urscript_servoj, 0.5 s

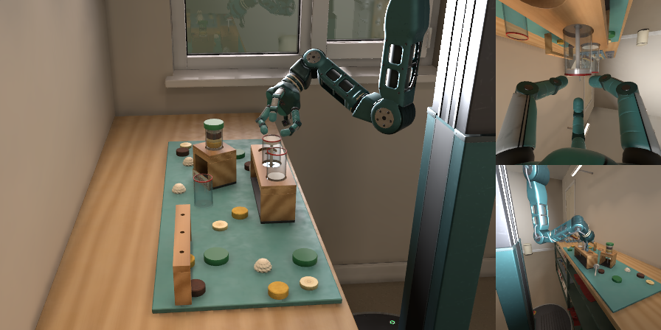R joints 48 -6 124 51 -93 -139, 378 -19 209, 36 86 -36, -73 50 47, 40, tips 0 -28 152, 25 14 152, -25 14 153. Torso joints 787. Base. Camera 599 1333 703, -10 -91 -40, -99 11 0
servoj([0.8353, -0.1121, 2.1562, 0.8881, -1.6178, -2.4292])
rq_move(186)
set_thumb([0.000, -0.028, 0.152])
set_index([0.025, 0.014, 0.152])
set_middle([-0.025, 0.014, 0.153])
set_torso([0.787])
set_base([0.000, 0.000, 0.0000])

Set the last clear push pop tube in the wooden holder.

servoj([0.8180, -0.1183, 2.1616, 0.8806, -1.6048, -2.4192])
set_thumb([0.000, -0.029, 0.152])
set_base([0.000, 0.000, 0.0002])
